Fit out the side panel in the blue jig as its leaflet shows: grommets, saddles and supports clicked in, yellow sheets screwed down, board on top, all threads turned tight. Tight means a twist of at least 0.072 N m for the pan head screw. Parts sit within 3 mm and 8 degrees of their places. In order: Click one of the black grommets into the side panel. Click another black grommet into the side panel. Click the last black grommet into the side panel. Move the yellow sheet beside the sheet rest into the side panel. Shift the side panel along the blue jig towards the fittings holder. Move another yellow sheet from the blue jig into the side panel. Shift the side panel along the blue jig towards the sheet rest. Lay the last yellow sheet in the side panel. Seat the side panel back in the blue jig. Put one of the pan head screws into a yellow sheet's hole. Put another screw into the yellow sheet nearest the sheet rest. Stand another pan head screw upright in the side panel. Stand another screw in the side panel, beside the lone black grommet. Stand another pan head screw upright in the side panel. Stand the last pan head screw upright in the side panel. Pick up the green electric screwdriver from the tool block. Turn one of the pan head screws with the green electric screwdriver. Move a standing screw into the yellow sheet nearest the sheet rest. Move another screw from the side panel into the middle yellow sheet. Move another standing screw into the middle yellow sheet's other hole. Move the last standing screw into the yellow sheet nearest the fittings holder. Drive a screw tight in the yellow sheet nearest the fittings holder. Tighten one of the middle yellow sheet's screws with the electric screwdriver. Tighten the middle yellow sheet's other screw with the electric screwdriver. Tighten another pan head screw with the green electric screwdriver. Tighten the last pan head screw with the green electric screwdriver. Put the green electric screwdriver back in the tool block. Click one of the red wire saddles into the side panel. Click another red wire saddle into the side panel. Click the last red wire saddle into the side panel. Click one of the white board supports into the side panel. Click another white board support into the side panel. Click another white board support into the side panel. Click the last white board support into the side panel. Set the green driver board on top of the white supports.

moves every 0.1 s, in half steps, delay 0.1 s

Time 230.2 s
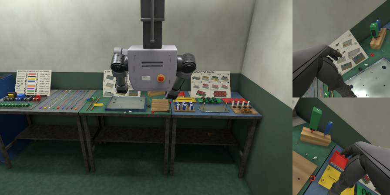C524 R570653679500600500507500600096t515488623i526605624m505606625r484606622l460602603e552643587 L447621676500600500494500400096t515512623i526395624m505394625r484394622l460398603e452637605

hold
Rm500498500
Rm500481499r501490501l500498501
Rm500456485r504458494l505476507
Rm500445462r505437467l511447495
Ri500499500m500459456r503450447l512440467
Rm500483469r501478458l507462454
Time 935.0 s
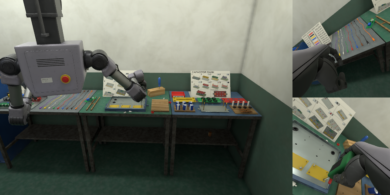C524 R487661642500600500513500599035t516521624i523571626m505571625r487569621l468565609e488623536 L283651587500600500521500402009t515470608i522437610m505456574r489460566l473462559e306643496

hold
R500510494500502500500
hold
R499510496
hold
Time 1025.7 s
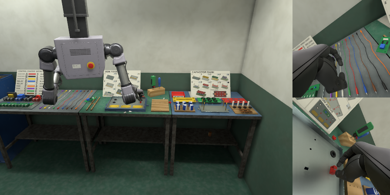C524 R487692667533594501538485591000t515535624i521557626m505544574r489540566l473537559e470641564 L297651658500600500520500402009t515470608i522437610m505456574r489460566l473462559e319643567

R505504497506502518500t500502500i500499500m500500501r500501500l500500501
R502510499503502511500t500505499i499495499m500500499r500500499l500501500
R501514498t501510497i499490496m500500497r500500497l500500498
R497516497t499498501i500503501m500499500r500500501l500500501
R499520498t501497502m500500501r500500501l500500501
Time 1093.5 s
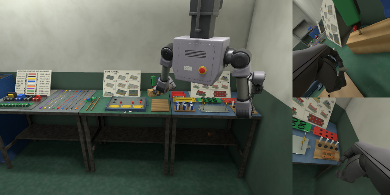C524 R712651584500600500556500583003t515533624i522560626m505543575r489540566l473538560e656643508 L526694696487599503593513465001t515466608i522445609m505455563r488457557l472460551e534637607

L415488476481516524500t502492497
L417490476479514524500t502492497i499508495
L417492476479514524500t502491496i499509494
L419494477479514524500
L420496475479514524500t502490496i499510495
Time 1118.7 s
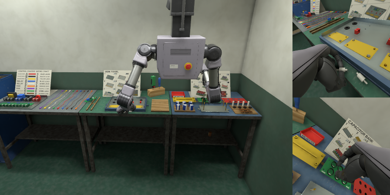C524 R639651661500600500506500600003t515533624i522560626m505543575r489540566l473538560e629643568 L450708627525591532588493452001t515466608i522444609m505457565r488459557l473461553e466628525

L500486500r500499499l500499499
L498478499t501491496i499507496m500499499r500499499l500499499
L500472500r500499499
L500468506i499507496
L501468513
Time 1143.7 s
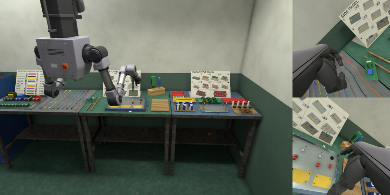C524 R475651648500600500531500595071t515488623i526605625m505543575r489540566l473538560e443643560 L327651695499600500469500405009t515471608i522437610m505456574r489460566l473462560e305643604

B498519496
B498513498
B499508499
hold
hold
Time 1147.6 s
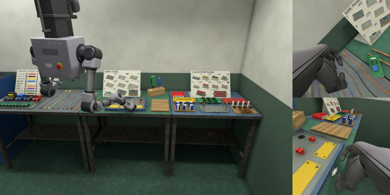C524 R464699626496588547600505498020t516522608i523570609m505543574r489540566l473538560e403642533 L321651697499600500468500405009t515471608i522437610m505456574r489460566l473462560e296643607

hold
R500500500
R498504506
R497512512
R498518514
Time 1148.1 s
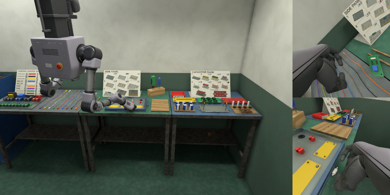C524 R464700627496588547600505498020t516522608i523570609m505543574r489540566l473538560e403642533 L321651697499600500468500405009t515471608i522437610m505456574r489460566l473462560e296643607

R498520514
R499518510
R498518506
R499514502
hold
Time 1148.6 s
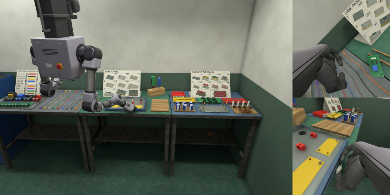C524 R464705630496588547600505499020t516522608i523570609m505543574r489540566l473538560e404643537 L321651697499600500468500405009t515471608i522437610m505456574r489460566l473462560e296643607

hold
hold
R502504501
R501508502
R501508502
R500508500
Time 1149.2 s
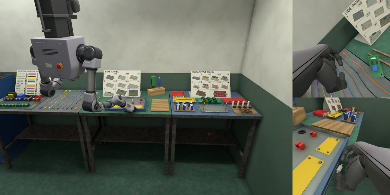C524 R464706630496588547600505499020t516522608i523570609m505543574r489540566l473538560e404643537 L321651697499600500468500405009t515471608i522437610m505456574r489460566l473462560e296643607

R500510500
R499510502
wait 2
R500502500i500501500
Rt500502500i500499500
Rt500505500i500496500
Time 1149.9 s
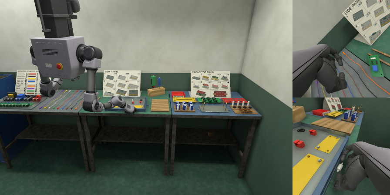C524 R464708630496588547600505498020t516522608i523570609m505543574r489540566l473538560e405643538 L321651697499600500468500405009t515471608i522437610m505456574r489460566l473462560e296643607

hold
Ri500496500
Ri499496500
Ri499496500
Rt499502500i499496500
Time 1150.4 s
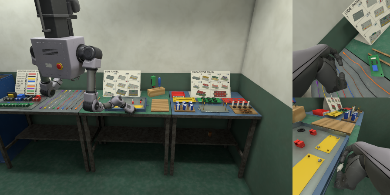C524 R464708630496588547600505499013t516526608i523565609m505543574r489540566l473538560e405643538 L321651697499600500468500405009t515471608i522437610m505456574r489460566l473462560e296643607

Rt499503500i499496500
Rt499504500i499496500
Rt499504500i499495500
Rt499500500i500499500
Rt500502499i500498498m500500499r500500499l500500499
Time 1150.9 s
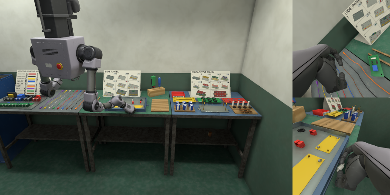C524 R464708630496588547600505499008t516528608i522559610m505543574r489540566l473538560e405643538 L321651697499600500468500405009t515471608i522437610m505456574r489460566l473462560e296643607

Rt500504499i500497498m500500497r500500497l500500497
hold
Rt500505499i500496499m500500497r500500497l500500497
Rm500500497r500500497l500500498
Rm500500497l500500498
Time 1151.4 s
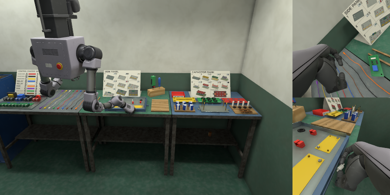C524 R464708630496588547600505499008t516528608i522558609m505544571r489540562l473538556e405643538 L321651697499600500468500405009t515471608i522437610m505456574r489460566l473462560e296643607

Rt500505499m500500497r500500497l500500498
hold
Rm500500497r500501498l500501498
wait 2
R501496498i500496498m500501499r500501499l500501499
R501490498
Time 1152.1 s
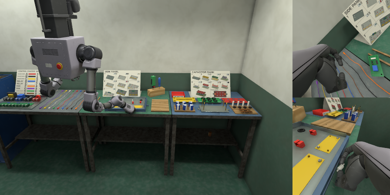C524 R464708630496588547600505498007t516529608i522558609m505544565r488541558l473539553e405643538 L321651697499600500468500405009t515471608i522437610m505456574r489460566l473462560e296643607

R500484500i500496499r500501499
R499478502t501503499i500497499m500500501r500500501l500500501
R499472502m500499502l500500502
R501468502r500499502
R505472512m500500502
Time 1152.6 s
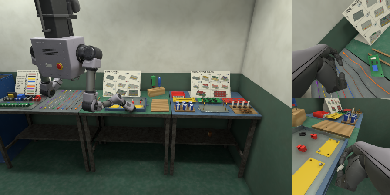C524 R464702630496588547600505499007t515529608i522558610m505544566r488542559l472539553e404643537 L321651697499600500468500405009t515471608i522437610m505456574r489460566l473462560e296643607

R510480525
R513486537
R514490541
R516490541
R515490539
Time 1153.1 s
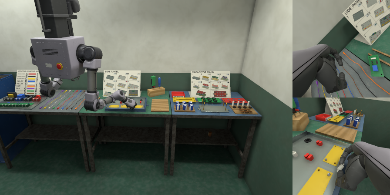C524 R467698638496588547600505499007t515529608i522558610m505544568r488541560l472539554e405644543 L321651697499600500468500405009t515471608i522437610m505456574r489460566l473462560e296643607

R508494523
hold
hold
hold
R542480505500496500500
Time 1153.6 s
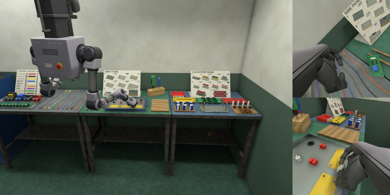C524 R468697642496588547600505499007t515529608i522558610m505544568r488541560l472539554e407645548 L321651697499600500468500405009t515471608i522437610m505456574r489460566l473462560e296643607

R585462506498492499500
R610464506498494501500
R611482504498496501500
R605496501
R608504497
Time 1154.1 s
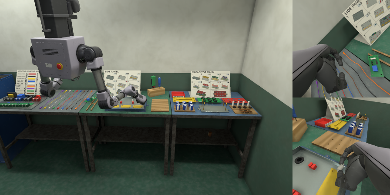C524 R490691643493589546600506503007t515529608i522558610m505544568r488541560l472539554e429644548 L321651697499600500468500405009t515471608i522437610m505456574r489460566l473462560e296643607

R611510494501502498500t501504499
R608516491502504499500t501505499i499496498m500500499
R600528491502506499500r500501499
R591540491502508499500t501506498i499495497m500500498l500500499
R560544493501506498500m500500498r500501498
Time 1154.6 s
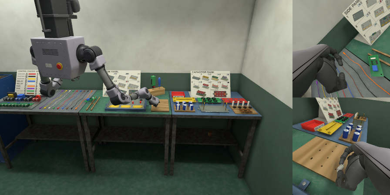C524 R522696642495588547600506501007t515529609i522558610m505544567r488542559l472539554e450638553 L321651697499600500468500405009t515471608i522437610m505456574r489460566l473462560e296643607

R528544495
R504536499l500500499
R498524499500502500500
R498510499t502505498i500496498
Rt502504499i500497499m500500501r500500501l500500501
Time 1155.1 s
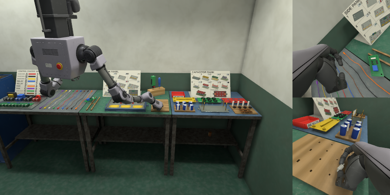C524 R528704641496588547600505498007t515529608i522558609m505544565r488542557l472539552e452636561 L321651697499600500468500405009t515471608i522437610m505456574r489460566l473462560e296643607

R498502499m500500502r500499502
Rl500499502
Rt501503499i500497499
Rt500501500i500499500m500500499r500501499l500500499
Rt500499500i500501500
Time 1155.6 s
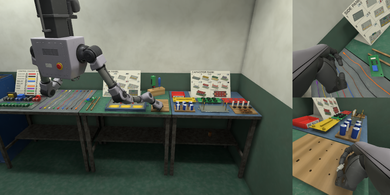C524 R528704641496588547600505498007t516529608i522559610m505544567r488541559l473538554e452636561 L321651697499600500468500405009t515471608i522437610m505456574r489460566l473462560e296643607

hold
Rt500499500
Rt500498500i500501500
Rt500496500i500503500
Rt500492501i501509499m500500502r500499502l500500502
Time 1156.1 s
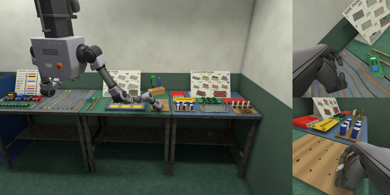C524 R528705641496588547600505498010t516528608i522561610m505544566r488542558l473539553e452636561 L321651697499600500468500405009t515471608i522437610m505456574r489460566l473462560e296643607

Rm500499505r500499504l500499504
Rt499494500i500505500m500500506r500499505l500499505
R500498500t499497500i500501500m500500505r500499505l500499504
R499486502i500499500m500500503
R499472502t500502500i500499500m500500502r500499502l500500502
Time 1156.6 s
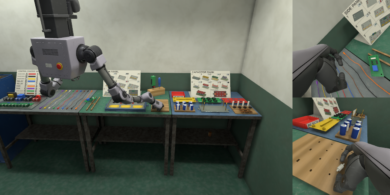C524 R528704641496588547600505498022t516520608i523569609m505544572r489541564l473538558e452636561 L321651697499600500468500405009t515471608i522437610m505456574r489460566l473462560e296643607

R502470501500498500500t500504500l500500501
R502474501498494499500t500505500m500500501r500500501
R502482499498482499500
R503488497496470499500
R505490495496464499500
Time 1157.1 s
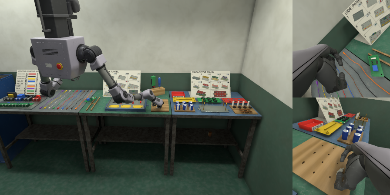C524 R528698641493589546600505505017t516524608i523568609m505544574r489540566l473538559e454635557 L321651697499600500468500405009t515471608i522437610m505456574r489460566l473462560e296643607

R508492494496462499500
R508496492496464499500
R508496492496464499500
R506498493496464499500
R506498493496464501500
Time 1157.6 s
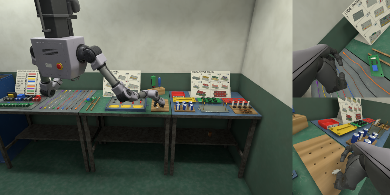C524 R529696639480590538592504538016t516525608i523568609m505543574r489540566l473538559e462631553 L321651697499600500468500405009t515471608i522437610m505456574r489460566l473462560e296643607

R506498493496464501500
R507496496496464499500
R505498495496464499500
R505498495496466499500
R502498499498478499500
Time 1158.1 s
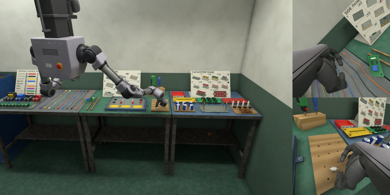C524 R530696637470592526574506567016t516525608i523568609m505543574r489540566l473538559e470625555 L321651697499600500468500405009t515471608i522437610m505456574r489460566l473462560e296643607

hold
R499500498
hold
Rt500499500i500498500
Rt500502500i500497500
Rt500503500
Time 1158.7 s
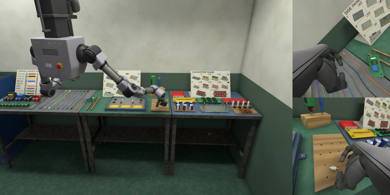C524 R531696636468592522568506573016t516525608i523568609m505543574r489540566l473538559e472623557 L321651697499600500468500405009t515471608i522437610m505456574r489460566l473462560e296643607

Rt500500499i500499500
Rt500502499i500497499m500500499r500500499l500500499
Rt500501500i500499500m500500501r500499500l500499500
Rt500501500i500499500m500500499r500499500
Rt500503499i500497499m500500498r500500498l500500499
R499502502t500501500i500501500m500500501r500501500l500501500
R495514513498496499500m500500501
R490528524498494499500i500502501l500500501
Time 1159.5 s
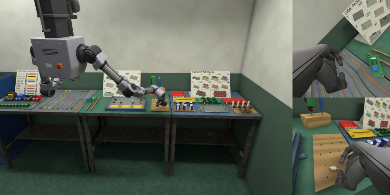C524 R530696636468592522568506573009t516529607i522562609m505543573r489540565l473538558e472623558 L321651697499600500468500405009t515471608i522437610m505456574r489460566l473462560e296643607

R490534522500494500500r500500501
R493534511
R498528501
R498520499
R498510499
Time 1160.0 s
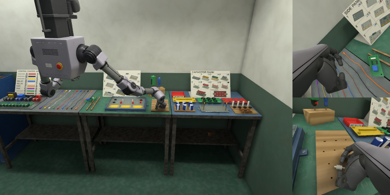C524 R528704640467592520565507576011t516528608i522564610m505543574r489540566l473538559e470623569 L321651697499600500468500405009t515471608i522437610m505456574r489460566l473462560e296643607

hold
Rt500502501i500499501
Rt500505501i500496501
Ri500495500
Ri500495500
Rt499498500i499495500
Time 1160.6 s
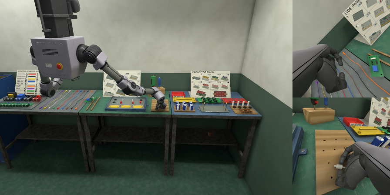C524 R529705640467592520565507576007t516530608i522561610m505543574r489540566l473538559e470623569 L321651697499600500468500405009t515471608i522437610m505456574r489460566l473462560e296643607

Ri499495500
Ri499495500
Ri499495500
Ri500495500
Rt500503500i500499499
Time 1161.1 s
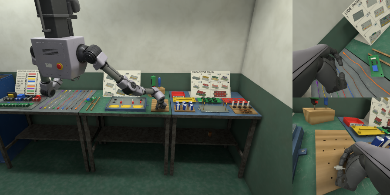C524 R529705641467592520565506576004t516529608i521554610m505543574r489540566l473538559e470623570 L321651697499600500468500405009t515471608i522437610m505456574r489460566l473462560e296643607

Rt500506499i500498498m500500498r500500498l500500498
Rt501508498i500497497m500500497r500500497
Rm500500497l500500497
Ri499495497m500500497r500500497
Rm500500497r500500497l500500498
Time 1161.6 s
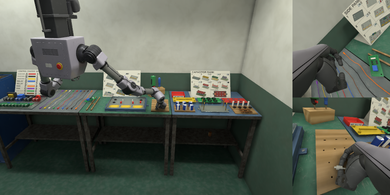C524 R528705640467592520565507576002t516531607i521553609m505544571r489540563l473538557e470623569 L321651697499600500468500405009t515471608i522437610m505456574r489460566l473462560e296643607

Rt500506499m500500497l500500498
Rm500500497r500500497l500500498
R500502500t500508498i499494497m500500497l500501498
R500494500t500510497i499492495m500500497r500501497l500501498
R501484498t500511496i499491495m500500497l500501498
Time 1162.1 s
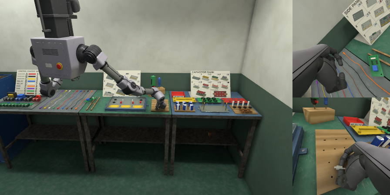C524 R528705640467592520565507576001t516532608i521553609m505544566r489540559l473538554e470623569 L321651697499600500468500405009t515471608i522437610m505456574r489460566l473462560e296643607

R502468499t501509497i499492496r500501498l500501498
R501458498t502506498i499495497m500501498r500501498
R500470500t503505499i500495498l500501499
Rt503506498i500494497r500501499
Rt502506498i499495498
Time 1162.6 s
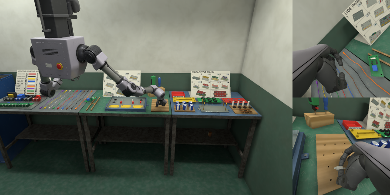C524 R529697640467592520565507576001t515532608i521553610m505545563r488542556l472540551e470624562 L321651697499600500468500405009t515471608i522437610m505456574r489460566l473462560e296643607

Rt502505498
R496498501
R473490516503490488500r500500501
R449480530506480479500m500500501
R435482535509478475500t501506498
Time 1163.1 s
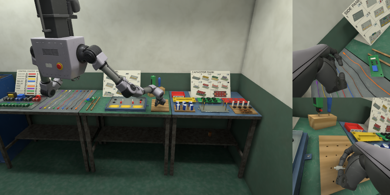C524 R525696642471594520561502579002t515532608i521553610m505545563r488543556l472540551e469625560 L321651697499600500468500405009t515471608i522437610m505456574r489460566l473462560e296643607

R435484537509476473500t502507497i500494496
R437486537509476473500t502508496i500493495m500500499r500500499
R438488538509476473500t502507497i500494496
R439492536509476475500t502508497i500493496
R437492535509476475500t502507497i500494497
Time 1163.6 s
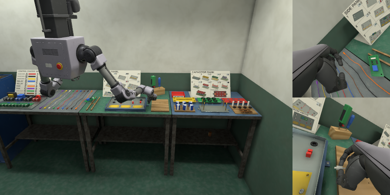C524 R510692651489597522542484589001t515532608i521553610m505545563r488543556l472540551e459633554 L321651697499600500468500405009t515471608i522437610m505456574r489460566l473462560e296643607

R437492535509478473500t502505498i500496498
R437492535509476473500
R439494534509476475500i500495497m500500501r500500501
R439494534509476475500
R437496535509476473500
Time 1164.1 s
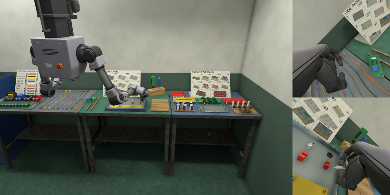C524 R492690662509595530512469594002t516532608i521553610m505545563r488543556l472540551e446639555 L321651697499600500468500405009t515471608i522437610m505456574r489460566l473462560e296643607

R439498536509478473500
R439498534509478475500t501506498
R439498536509476475500
R441500534509476475500
R439500534509476475500
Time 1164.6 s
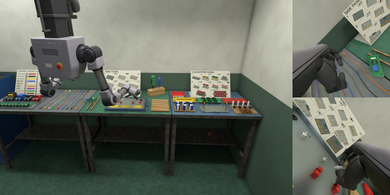C524 R475689673525587542483462591002t515532608i521553610m505545564r488543557l472540551e433643560 L321651697499600500468500405009t515471608i522437610m505456574r489460566l473462560e296643607

R440500532509476475500t502507497i500494496
R442502532509476473500t502508497i499493496m500500499r500500499
R439504534509476473500t502509496i499492495
R439504534509476475500t502510496i499491495
R439504534509476475500t502511495i499490494
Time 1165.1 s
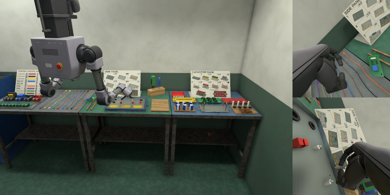C524 R459689682534576555454463580001t515533608i521553610m505545563r488543556l472540551e422644565 L321651697499600500468500405009t515471608i522437610m505456574r489460566l473462560e296643607

R441506534509476473500
R444512533507478473500t503511495
R446518531507478475500
R463530521506484485500t503508497i500494497
R483536510503492495500t503507497
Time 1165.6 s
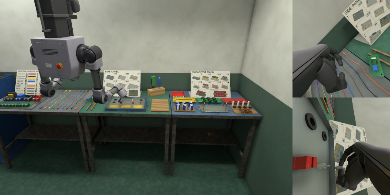C524 R444692692538563568430471566001t515533608i521552609m505545563r488543556l472540551e414644572 L321651697499600500468500405009t515471608i522437610m505456574r489460566l473462560e296643607

R496526501501498498500t503508496
Rt502507497
Rt502505498i500496498
hold
Rm500500501r500500501
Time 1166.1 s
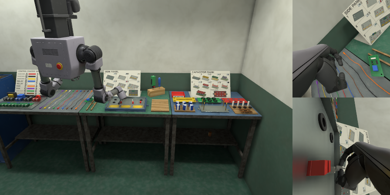C524 R443696692538561569429472564002t516532608i521553610m505545563r488543556l472540551e414643574 L321651697499600500468500405009t515471608i522437610m505456574r489460566l473462560e296643607

R501506498498498499500
R499510496
R501508498
R500506500
R501504502
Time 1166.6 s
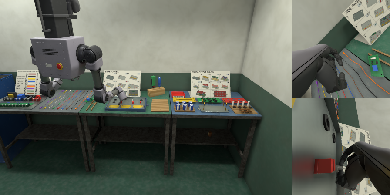C524 R443698692538562569428473564002t516532608i521553610m505545564r488543557l472540551e415643574 L321651697499600500468500405009t515471608i522437610m505456574r489460566l473462560e296643607

R501502502
R501502502
hold
R501502498
R497504495
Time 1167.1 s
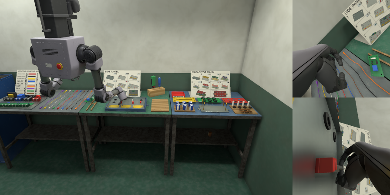C524 R443698692538562569428473564002t516532608i521553610m505545564r488543557l472540551e416643575 L321651697499600500468500405009t515471608i522437610m505456574r489460566l473462560e296643607

R496504493
R498502493t501506497i500494497
Ri499495497
hold
Ri500494496
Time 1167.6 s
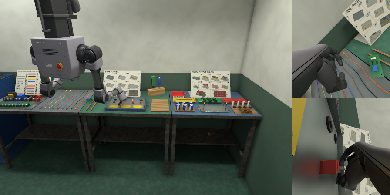C524 R442699691538562569428473564002t515532608i521553610m505545564r488543557l472540551e415643573 L321651697499600500468500405009t515471608i522437610m505456574r489460566l473462560e296643607

Rt502507497i500493496
Rt501506498i499494497
Rt501502499i500498499
Rt500499500i500501500
hold
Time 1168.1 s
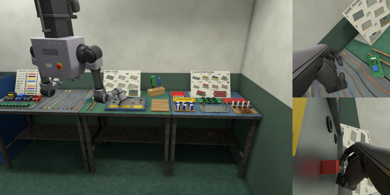C524 R442699691538562569428473564002t515532608i521554610m505545564r488543557l472540551e415643573 L321651697499600500468500405009t515471608i522437610m505456574r489460566l473462560e296643607

Rt500499500i500501500
Rt500498500i500501500
Rt500496500i500503500
Rt500494500i501509499m500499503r500499503l500499502
Rt500497500m500500506r500499505l500499504
